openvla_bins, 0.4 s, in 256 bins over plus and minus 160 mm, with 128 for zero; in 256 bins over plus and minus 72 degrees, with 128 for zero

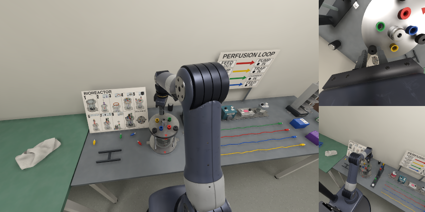R 16 29 755, 0 72 69, -25 67 -70, 31. Base. Head -7 44. Camera 763, 0 -72 -69

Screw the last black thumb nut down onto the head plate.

128 128 128 128 66 69 71 128 128 128 128 128
